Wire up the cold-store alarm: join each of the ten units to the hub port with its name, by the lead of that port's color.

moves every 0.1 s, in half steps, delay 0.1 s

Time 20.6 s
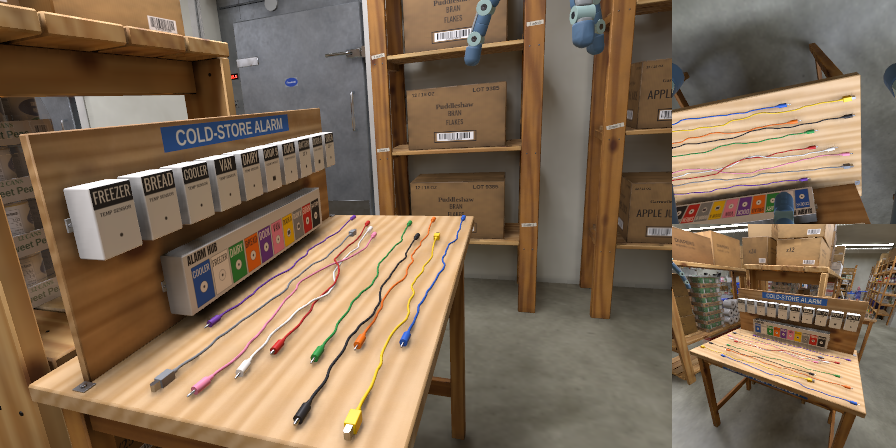C514 R559485380500600500411500455142t500418647i571541647m429541647e636414341

hold
R509502508501504503500
R523504520502510504500
R538506536503518507500
R552510548503526509500
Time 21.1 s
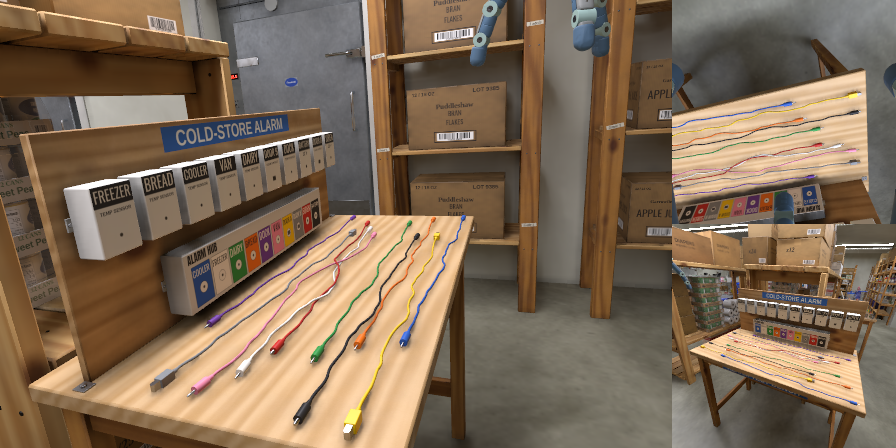C514 R562486383497600501409498459142t500418647i571541647m429541647e638414339

R561512556504530512500
R563512560505530513500
R565512561505530513500
R568514561505532513500
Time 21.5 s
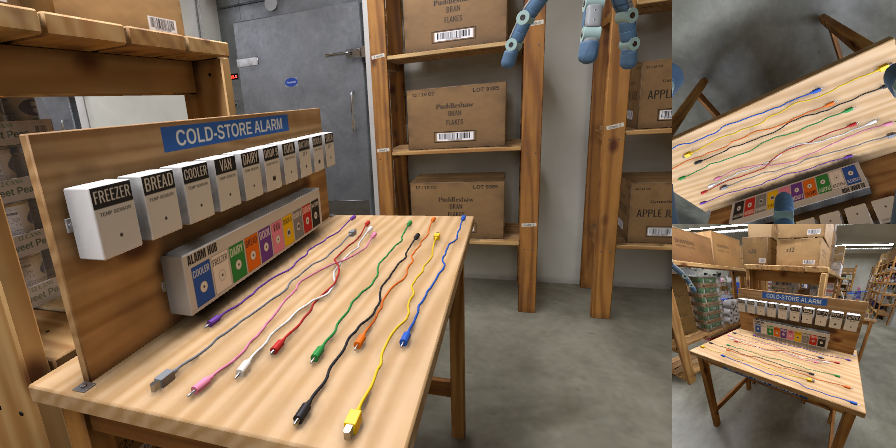C514 R575488396488599505403489480142t500418647i571541647m429541647e643414333

R566514559505532513500
R566512559507532512500
R566514559505532511500
R567514558504532512500
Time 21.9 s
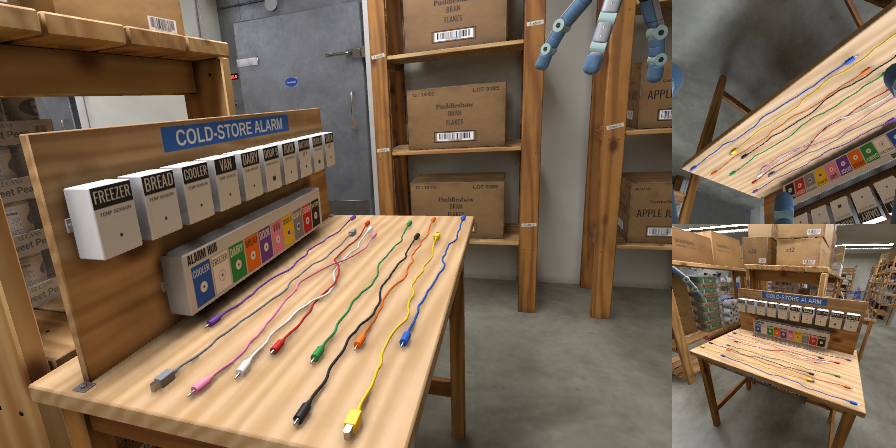C514 R590491409480597512402479503142t500418647i571541647m429541647e641414326

R567514558505534513500
R565512557507532512500
R567514558507532512500
R567514558504532512500
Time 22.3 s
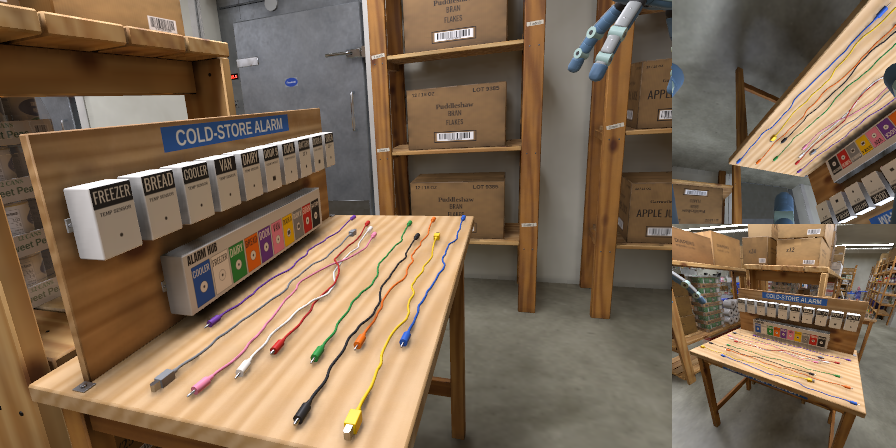C514 R604494422474594521409469526142t500418647i571541647m429541647e636414325

R565514557504532512500
R565514557507532512500
R567514555507532512500
R567514555505532511500
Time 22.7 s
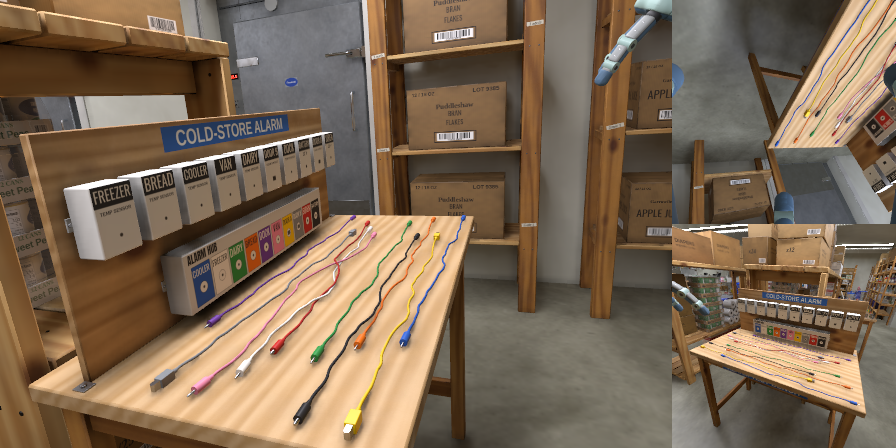C514 R619497435471591531421459545142t500418647i571541647m429541647e631414332

R565514554504532512500
R567514555505532513500
R568514553505532513500
R568514553505534513500
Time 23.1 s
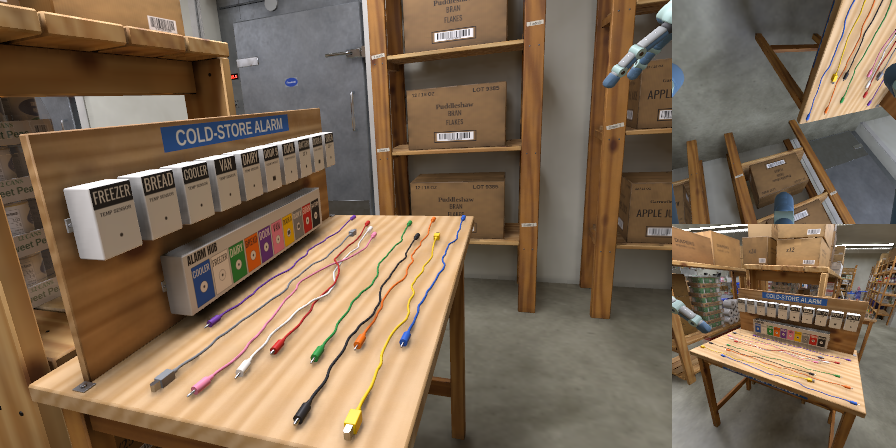C514 R634500447470586540438450561142t500418647i571541647m429541647e632415342

R563512550505532511500
R556510545505528511500
R544508535504522508500
R532506524504514505500
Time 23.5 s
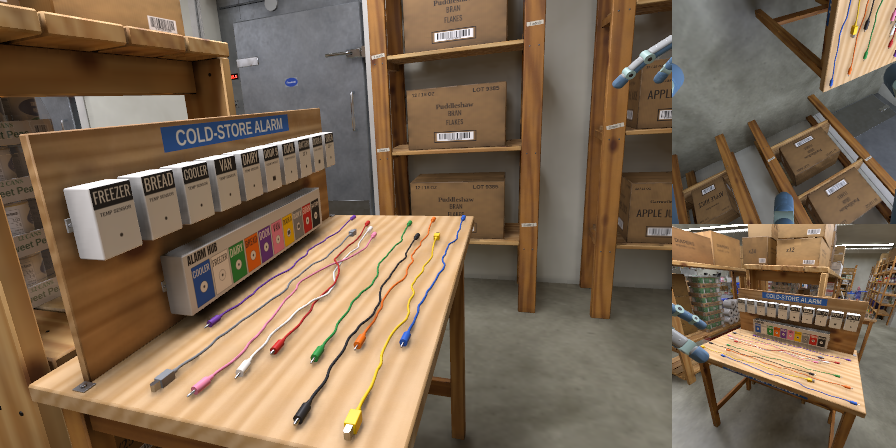C514 R647502458472582549458443571142t500418647i571541647m429541647e635416352

R518504512502508501500
R507502505500504500500
hold
hold
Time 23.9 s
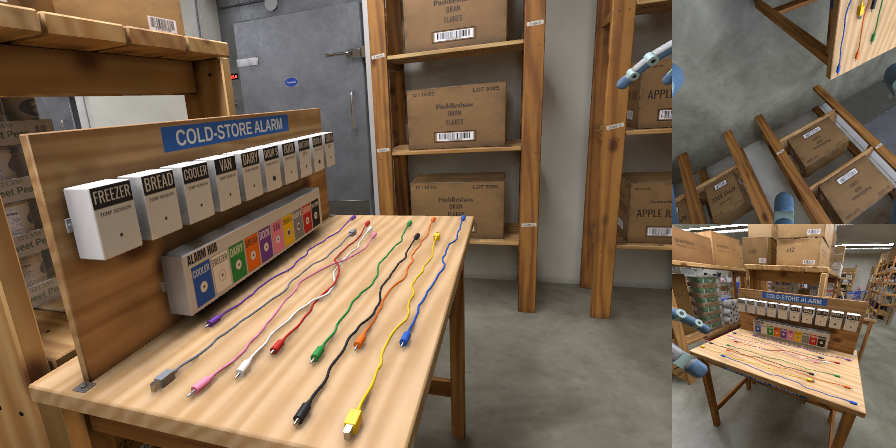C514 R650503461474582551463442573142t500418647i571541647m429541647e636417355

R500500500
B504497504
B510493510
B517489518
B524485524
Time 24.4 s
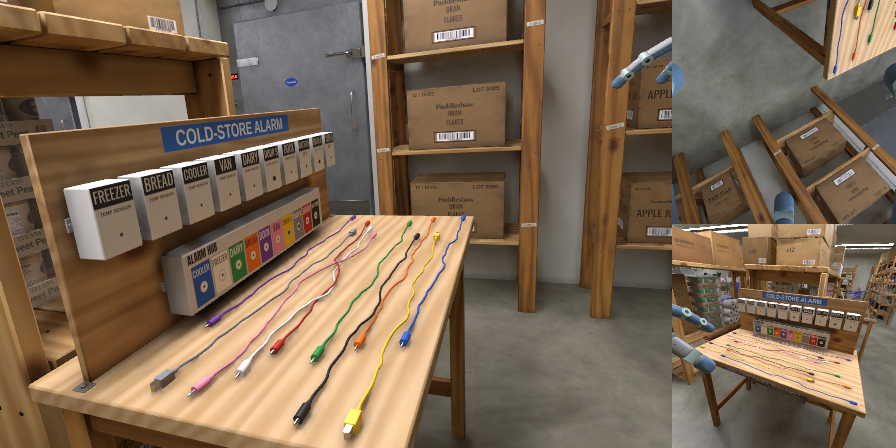C514 R648503464473581551461442572142t500418647i571541647m429541647e636417357

B530481531
B536478536
B541475542
B546472546
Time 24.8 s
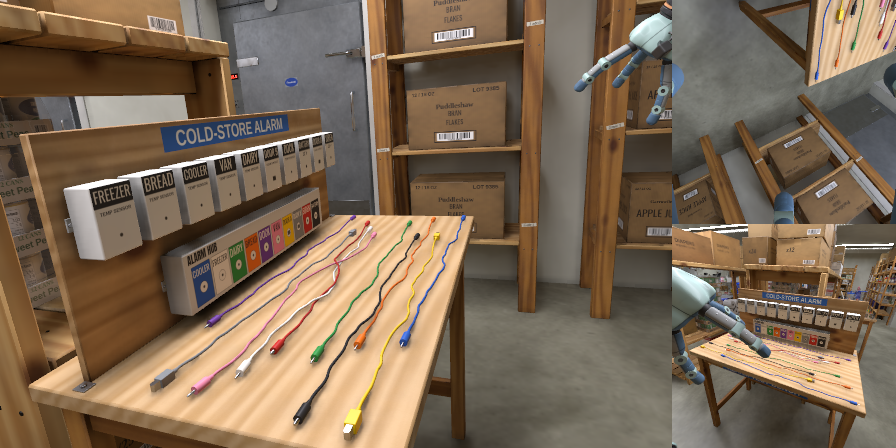C514 R637503481468582548454442568142t500418647i571541647m429541647e636417372

B549470550
B553468554
B555467556
B557466557
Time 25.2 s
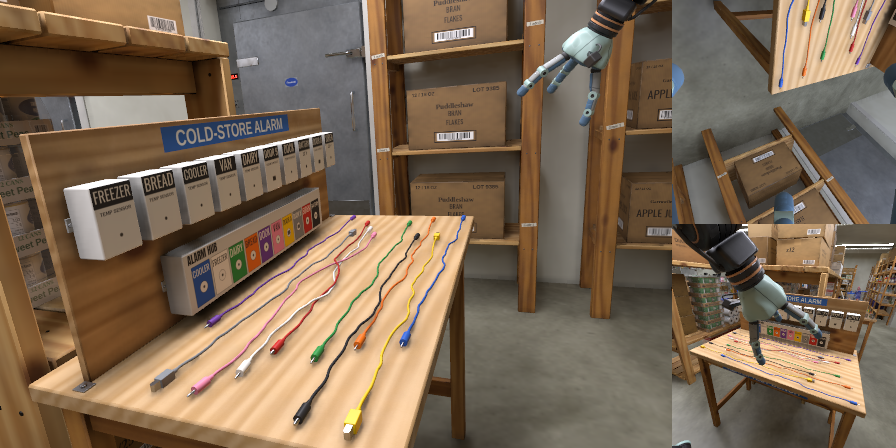C514 R615503506461582542444442560142t500418647i571541647m429541647e631417396

B558466558
B558466558
B557466558
B555467556
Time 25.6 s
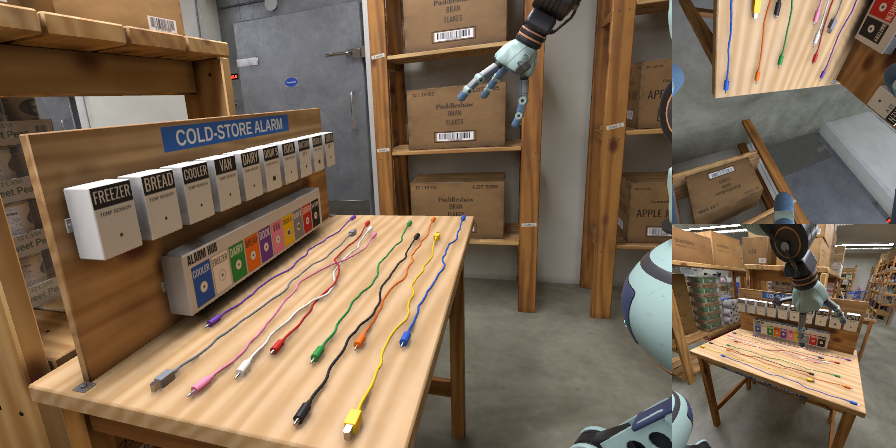C514 R587503529454582535435442549142t500418647i571541647m429541647e622417424

B552468553
B549470550
B544473545
B539476540
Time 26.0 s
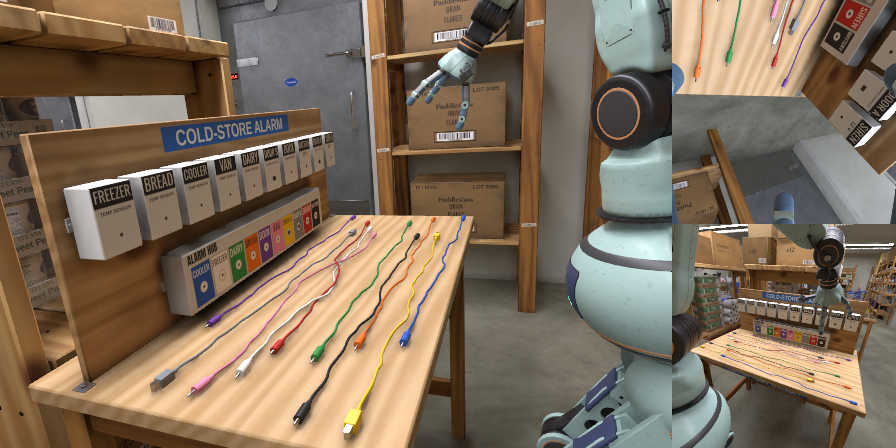C514 R558503546449582527428442538142t500418647i571541647m429541647e609417448

B534479535
B528482529
B522486523
B516490516
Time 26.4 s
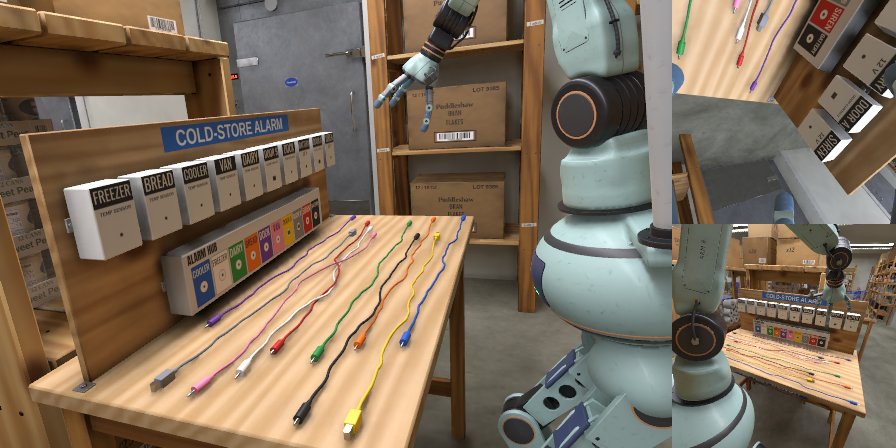C514 R539503553447582522424442531142t500418647i571541647m429541647e598417463

B509494509
hold
hold
hold
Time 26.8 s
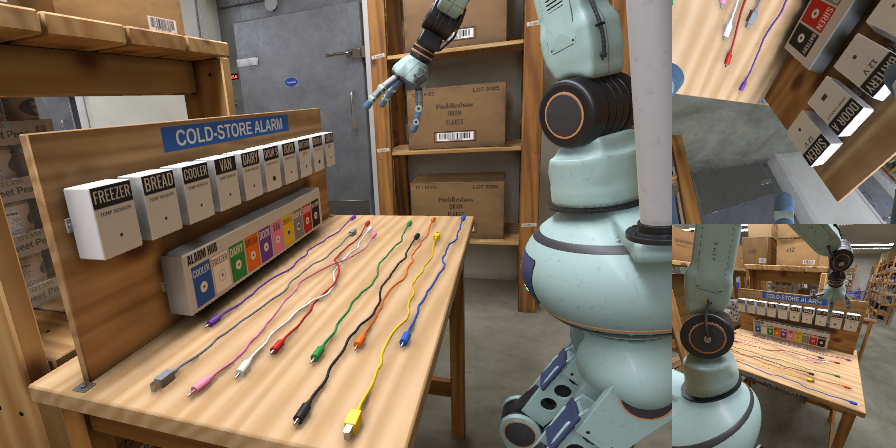C514 R534503555446582520423442529142t500418647i571541647m429541647e595417467

hold
hold
R500502500
R502510500e500510500
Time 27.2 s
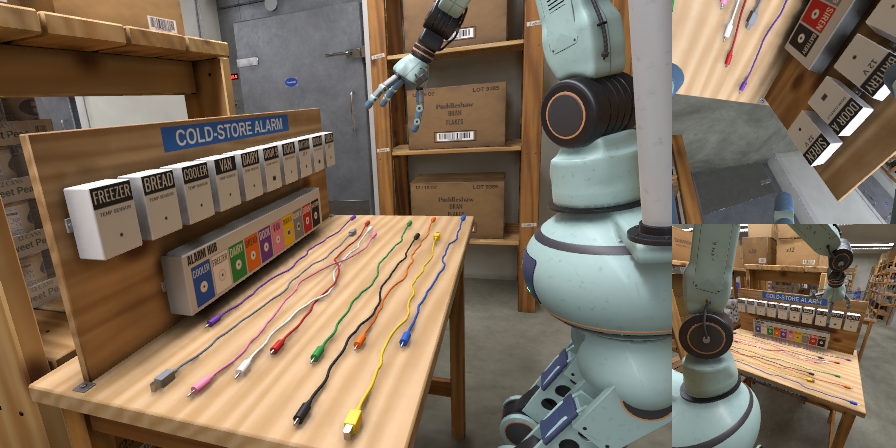C514 R534503555446582521424442529142t500418647i571541647m429541647e595417466

R502522500e500524498
R502532500e500538498
R502538500500500500500e499544496
R500544500e498546499
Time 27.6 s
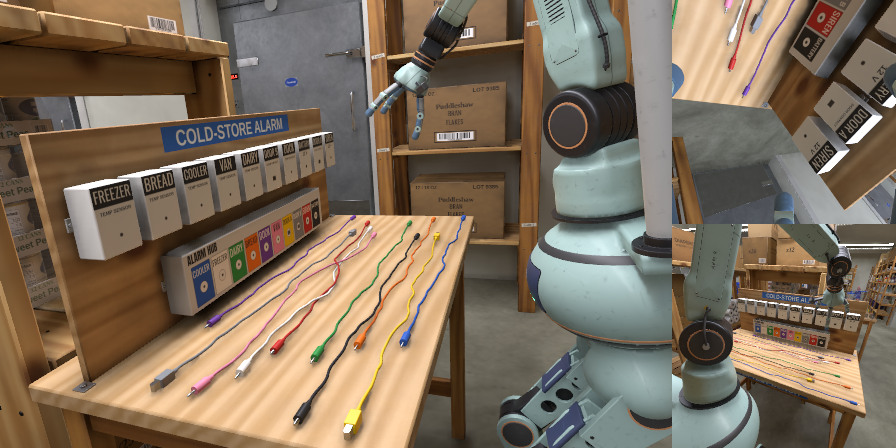C514 R535509554446582520423442529142t500418647i571541647m429541647e595421467

R498550500e498546500
R498546500e498544500
R500538500e500540498
R500536500e500540498
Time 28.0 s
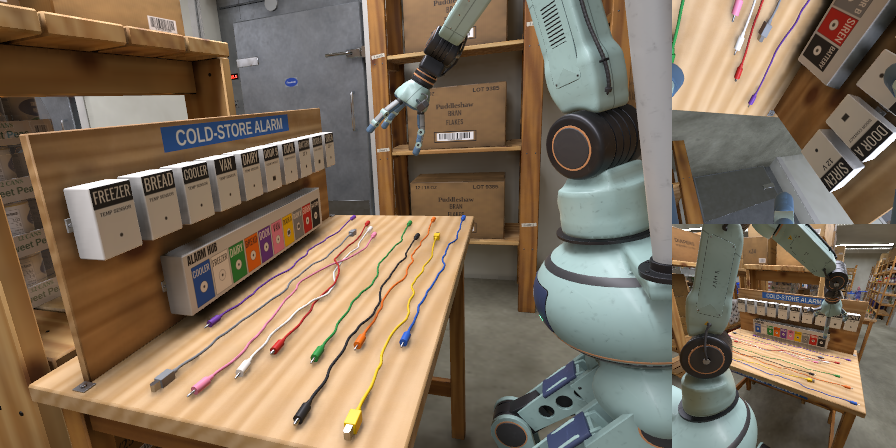C514 R534519554446582520423443529142t500418647i571541647m429541647e594431467

R498540500e498542500
R498544500e498542500
R500544500e496540501
R500540500e498538499
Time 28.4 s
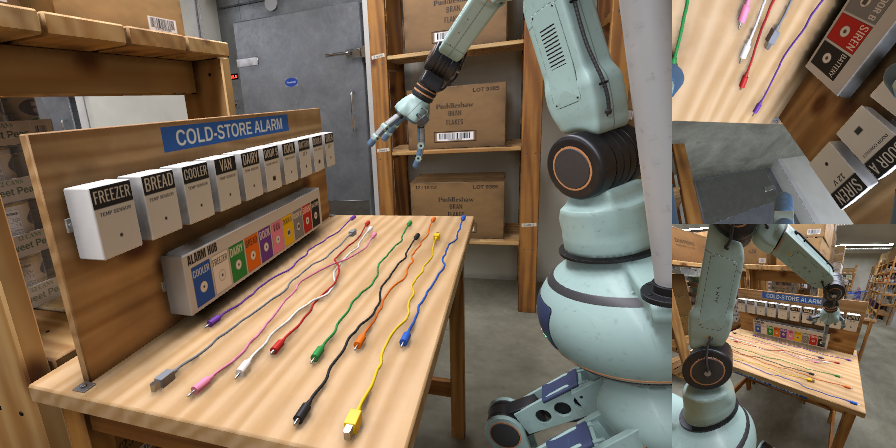C514 R534528554446582520423442529142t500418647i571541647m429541647e594440467

R500538500e496538499
R500538500e496540499
R498538500e496540499
R498540500e494542499
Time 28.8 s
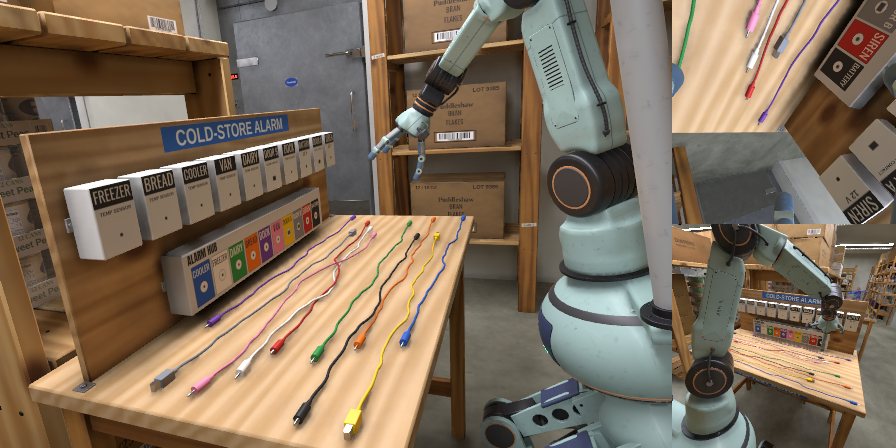C514 R534537554446582520423442529142t500418647i571541647m429541647e593449466

R500542500e494542499
R500542500e493542498
R500540502e493542498
R500540500e491544496
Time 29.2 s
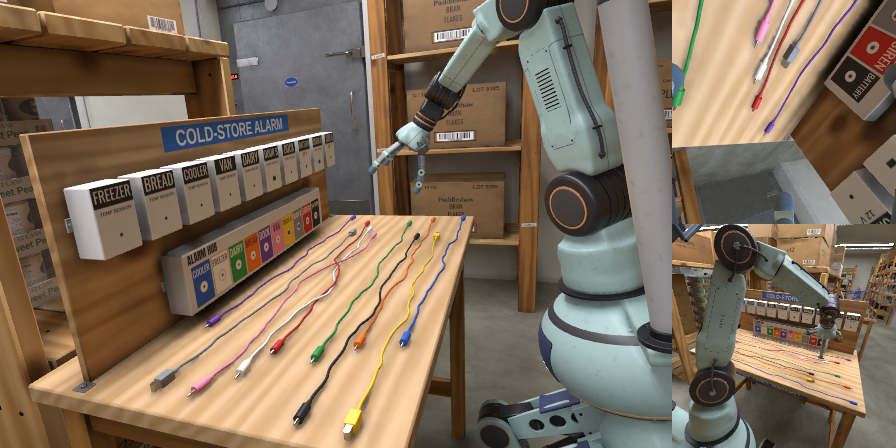C514 R534546555446582520423442529142t500418647i571541647m429541647e592458466

R500536500e492544494
R500528500e493542489
R500518500e494530491
R502508500
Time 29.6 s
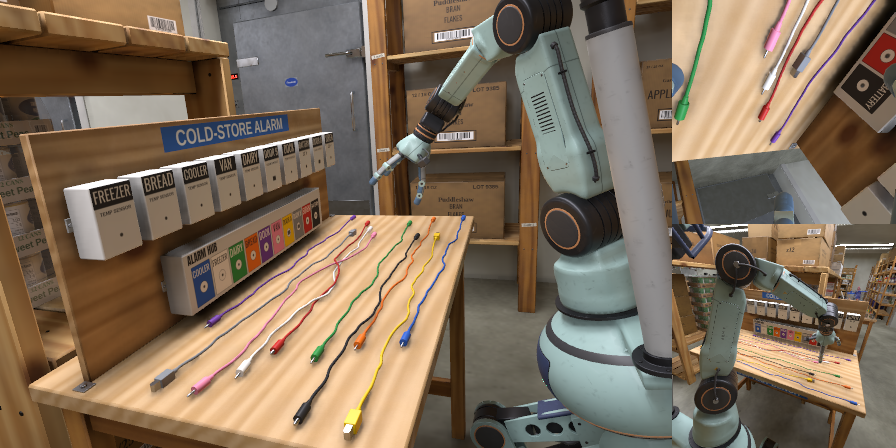C514 R534553555446582521423442529142t500418647i571541647m429541647e590468465

hold
hold
hold
hold
R500500500 E499500
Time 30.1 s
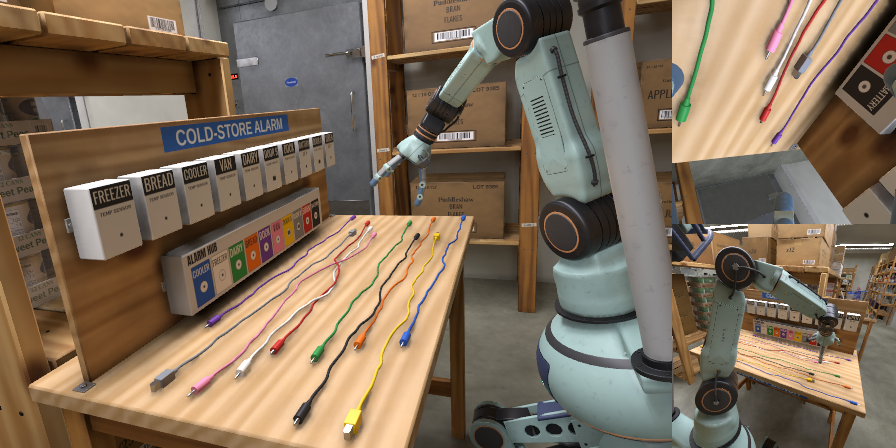C514 R534553554446582520423442529142t500418647i571541647m429541647e590469464

E484502
E459506
E436510
E429511
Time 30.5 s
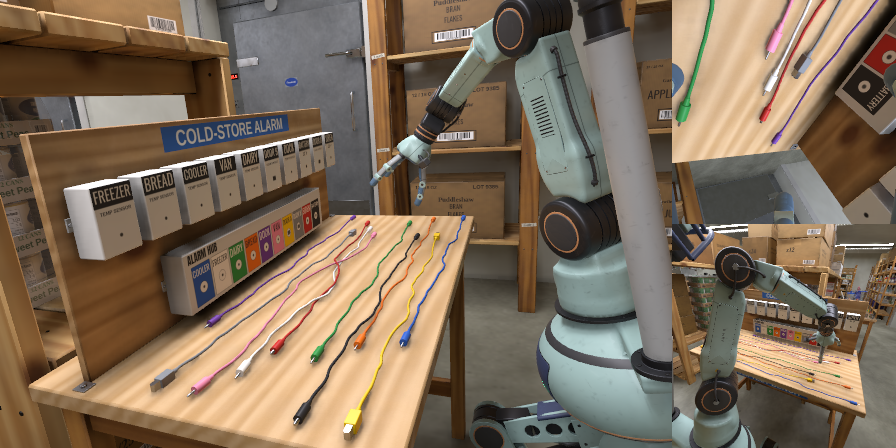C514 R534553554446582520423442529142t500418647i571541647m429541647e590469464

E445508
hold
hold
hold
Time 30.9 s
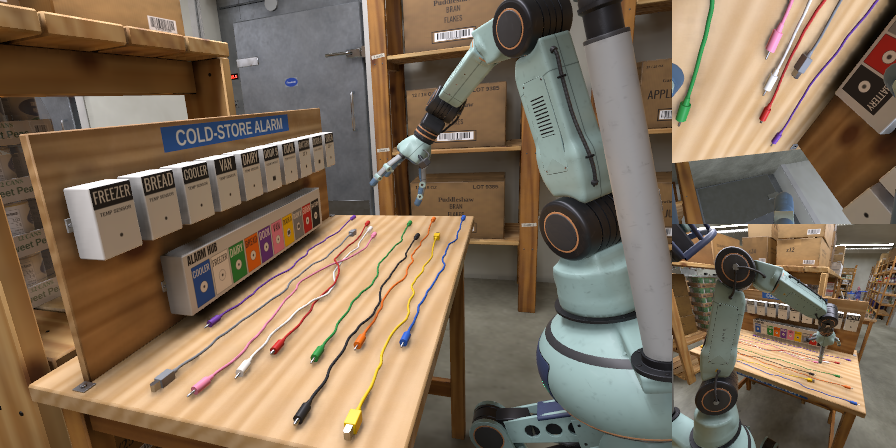C514 R534553554446582520423442529142t500418647i571541647m429541647e590469464

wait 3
Rt500502500i497498500m503498500
Rt500507501i491495502m509495502
Rt500527506i474485506m526485506
Rt500543506i471483505m529483505
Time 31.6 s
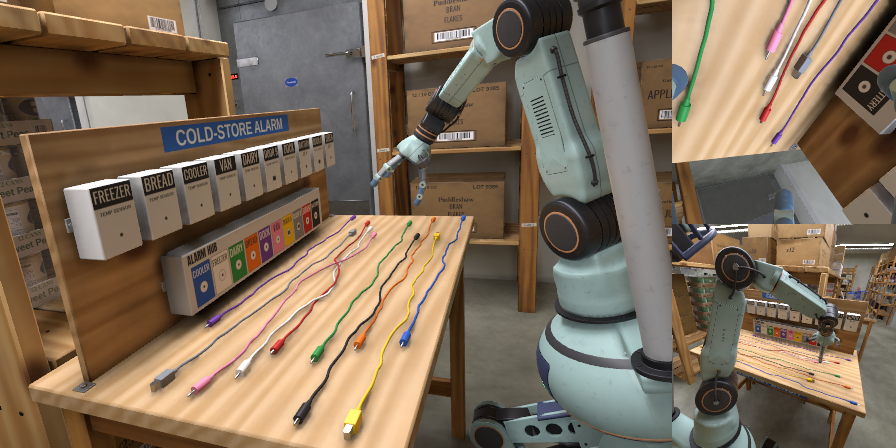C514 R534553554446582520423442529136t500423647i565538648m435538648e590469464

Rt500545502i471483502m529483502
Rt500548493i473485498m527485498
Rt500547482i479488496m521488496
Rt500543473i485491495m515491495
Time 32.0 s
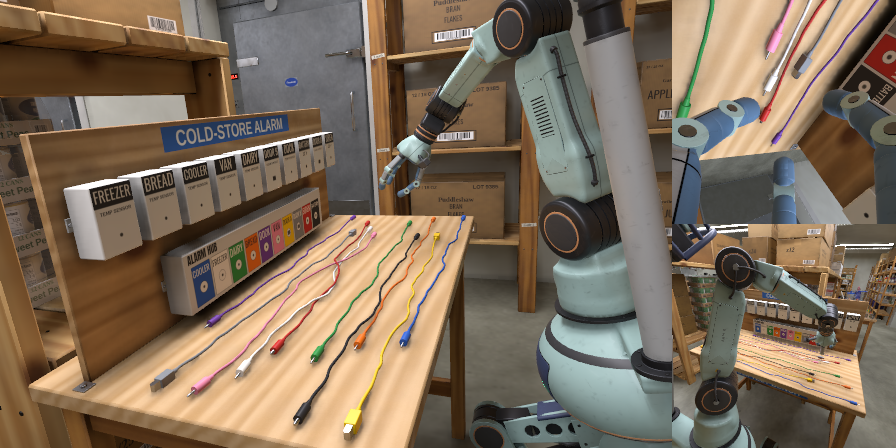C514 R534553554446582520423442529046t500479649i531518651m469518651e590469464

Rt500537464
Rt500527467
Rt500516479
Rt500506488
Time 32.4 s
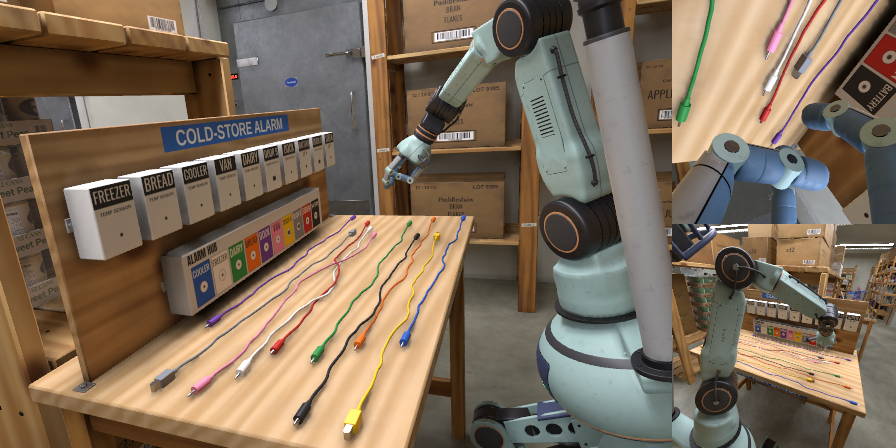C514 R534553554446582520423442529032t500525610i520511647m480511647e590469464

R498500497
R491492482t500500496
R482484464
R472484440
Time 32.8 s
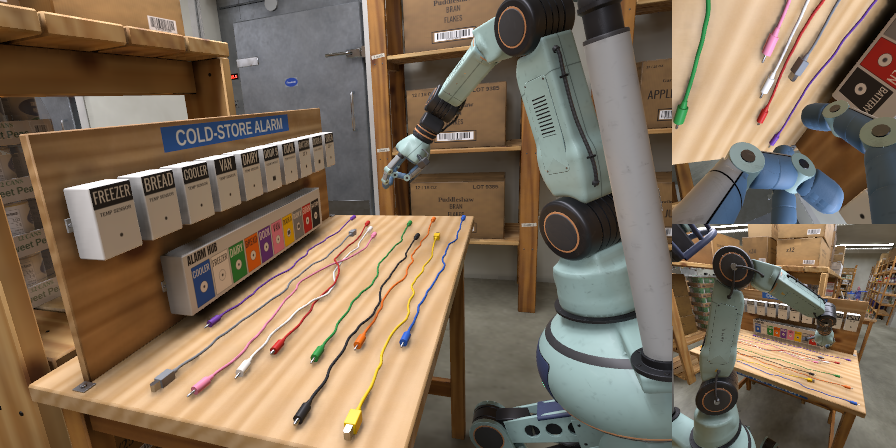C514 R533552552446582521423442529034t500528602i520511647m480511647e590469463

R463492422500498500500
R460496419500488500500
R459498420498476501500
R459502420498468501500t500500501
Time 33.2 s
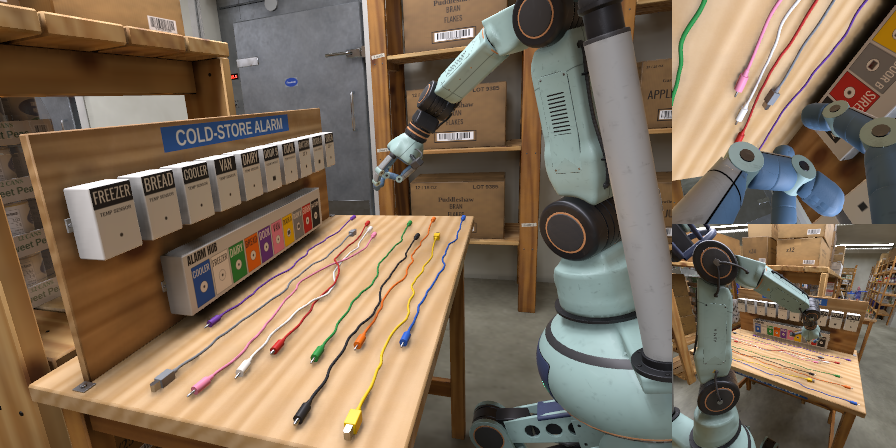C514 R525550535445582518422442524034t500528601i520511647m480511647e594467453

R458504415500464500500
R456504412500462500500
R454504408498462501500
R454506408498464501500
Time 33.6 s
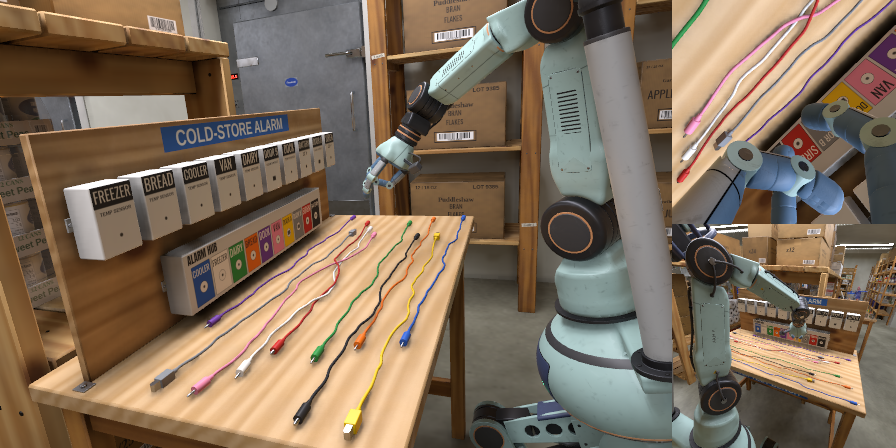C514 R515551516443582503418442503034t500528602i520511647m480511647e598466449

R453506407498466501500
R453506407498466501500
R452508409498466501500
R451508408498468501500
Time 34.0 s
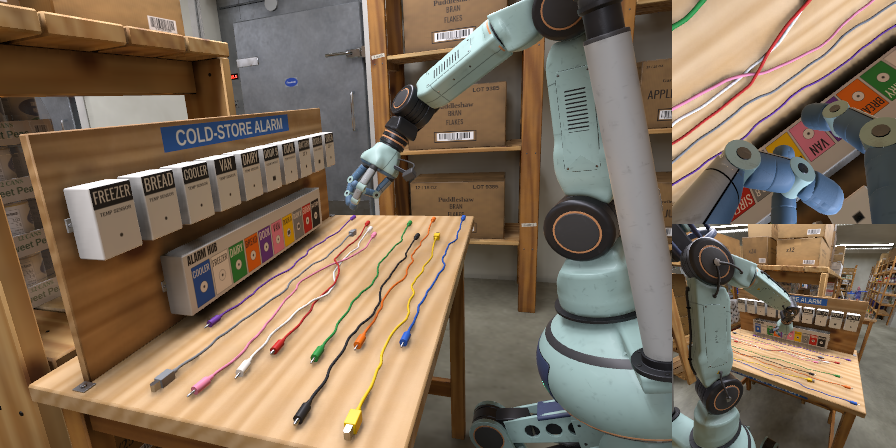C514 R505552495444582488420442482034t500528602i520511647m480511647e600466450

R454508408498468501500
R453510407498468501500
R451510408498468501500
R451510408498468501500
